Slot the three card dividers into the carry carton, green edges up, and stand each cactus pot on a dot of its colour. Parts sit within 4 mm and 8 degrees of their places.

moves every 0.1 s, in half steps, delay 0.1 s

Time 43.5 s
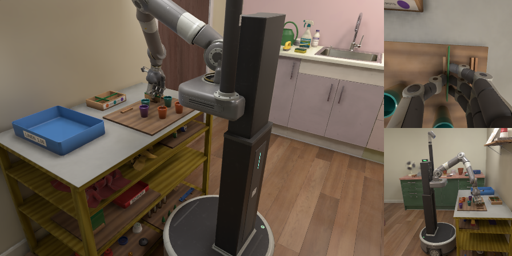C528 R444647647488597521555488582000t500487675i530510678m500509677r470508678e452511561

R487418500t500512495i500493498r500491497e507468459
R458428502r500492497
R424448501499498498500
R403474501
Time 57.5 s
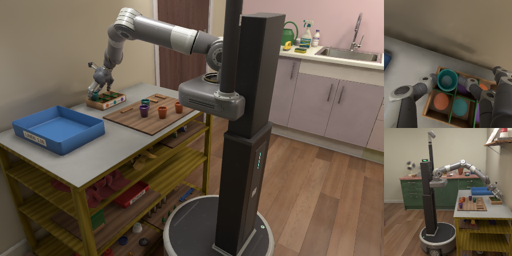C528 R358645634446582518528498596046t500464676i530607670m500532678r470607670e436539545

R499518498
R500508500
Ri500500499r500501499
hold
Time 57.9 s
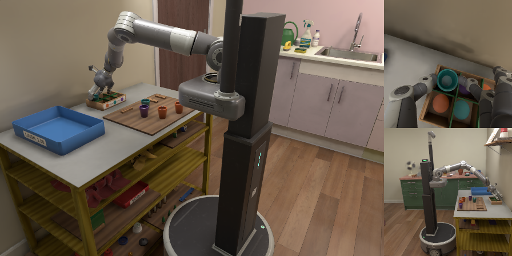C528 R358647634445582518528498596046t500464676i530607670m500532678r470607670e435541546

hold
Rt500502499i500501500m500497499
R500500500500498500500t500499500i500500501m500499500r500499501
Rt500498500m500502500
R500498500498502501500t500497500m500503500
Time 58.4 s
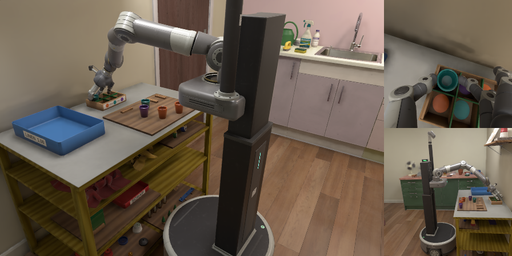C528 R358647634445582517528498596047t500463676i530608670m500533678r470607670e436541546

R500494500t500496500m500504500
R500488500t500493500i500505497m500508500r500505497
R502474499t500490500i500511492m500512500r500511492
R504458499i500512491r500514490
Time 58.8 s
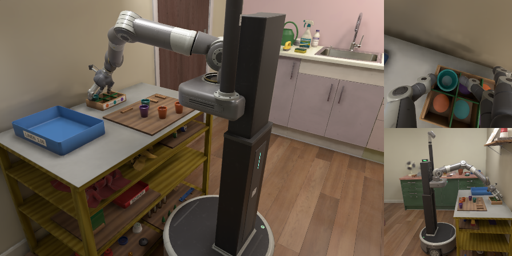C528 R358645634445582517529499596058t500458676i530610669m500539678r470609669e436539546

R516440492500508500500i500511491m500506500r500512491
R535430484501518502500i500508494r500508494e511442446
R560450471501526502500i500505496e513444428
R580478462503534501500r500502498e516450418
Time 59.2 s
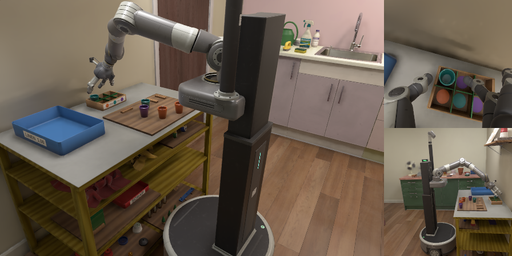C528 R364632631446581522538499593072t500452676i530623659m500547678r470623658e438527535

R588494461503538501500i500501499e517462414
R590500461503538501500e518472416
R590502459503538501500r500503497e519478420
R590502459502538499500e522484421
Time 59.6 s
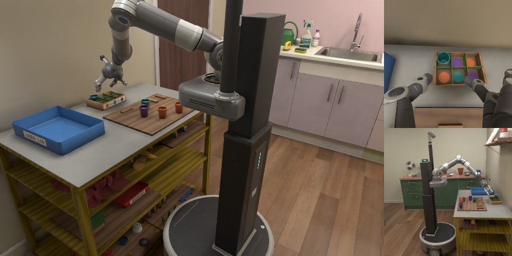C528 R383630623453580538562499578072t500451676i530624657m500547678r470622660e443520516

R590502459502538499500e525484424
R588502461503538501500
R588502461503538501500
R590502461502538499500
